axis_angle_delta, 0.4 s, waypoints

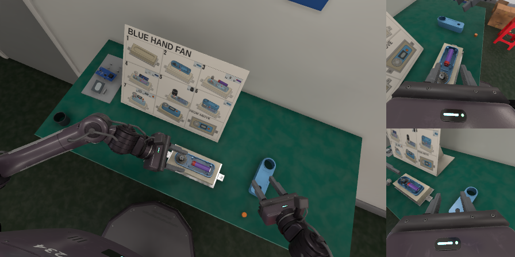R 414 -292 119, 67 47 -57, 58 -82 0, 48. L 386 -30 86, 17 -78 -60, -97 -22 1, 49. Base. Camera 227 -88 776, 38 9 -92, 38 -92 6

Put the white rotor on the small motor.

right position: 0.0 0.0 0.0
left position: -3.7 10.9 -1.6; rotation: 0.02 0.01 1.00 25.3
base: 0.0 0.0 0.0
